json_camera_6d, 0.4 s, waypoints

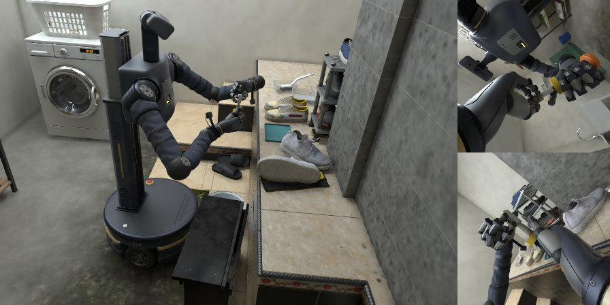R 31 -198 1670, 16 -61 77, 98 4 -18, 0, tips 69 94 77, 22 63 95, 5 54 90, -12 52 86, -30 54 81. L 51 -253 1599, 2 54 -84, 100 6 6, 13, tips 12 -33 124, 26 -62 126, 4 -60 126, -10 -43 56, -22 -42 51. Base. Camera 1564, 6 -85 -53
{"right": {"position": [0.031, -0.198, 1.670], "rotation": [-0.079, -0.789, -0.609, 0.984, 0.037, -0.175], "gripper": 0.000, "thumb": [0.069, 0.094, 0.077], "index": [0.022, 0.063, 0.095], "middle": [0.005, 0.054, 0.090], "ring": [-0.012, 0.052, 0.086], "little": [-0.030, 0.054, 0.081]}, "left": {"position": [0.051, -0.253, 1.599], "rotation": [-0.089, 0.837, 0.539, 0.996, 0.064, 0.065], "gripper": 0.013, "thumb": [0.012, -0.033, 0.124], "index": [0.026, -0.062, 0.126], "middle": [0.004, -0.060, 0.126], "ring": [-0.010, -0.043, 0.056], "little": [-0.022, -0.042, 0.051]}, "base": [0.000, 0.000, 0.000]}

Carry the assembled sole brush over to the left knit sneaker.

{"right": {"position": [0.030, -0.199, 1.671], "rotation": [-0.081, -0.794, -0.602, 0.984, 0.033, -0.176], "gripper": 0.000, "thumb": [0.064, 0.095, 0.080], "index": [0.022, 0.059, 0.092], "middle": [0.005, 0.051, 0.086], "ring": [-0.012, 0.049, 0.082], "little": [-0.029, 0.052, 0.079]}, "left": {"position": [0.052, -0.252, 1.598], "rotation": [-0.083, 0.837, 0.541, 0.996, 0.059, 0.061], "gripper": 0.022, "thumb": [0.013, -0.027, 0.124], "index": [0.026, -0.068, 0.126], "middle": [0.003, -0.067, 0.126], "ring": [-0.010, -0.043, 0.056], "little": [-0.021, -0.041, 0.052]}, "base": [0.000, 0.000, 0.000]}
